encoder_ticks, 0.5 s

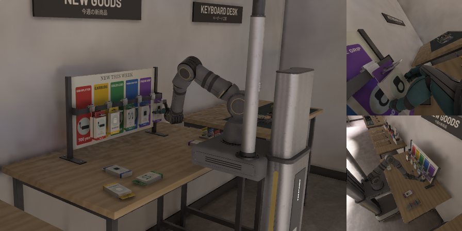R joints -19 54 -29 109 -140 52 -90, 613 -157 153, 99 0 -16, 0 -100 0, 52, tips 14 6 105, 17 71 105, 3 71 105. Torso joints 575. Base. Camera -687 1516 622, 57 -79 -22, -81 -59 3
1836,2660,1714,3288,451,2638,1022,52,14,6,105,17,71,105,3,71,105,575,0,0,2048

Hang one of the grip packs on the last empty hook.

1837,2664,1715,3279,454,2635,1019,38,13,22,103,18,62,104,3,64,104,575,0,0,2048
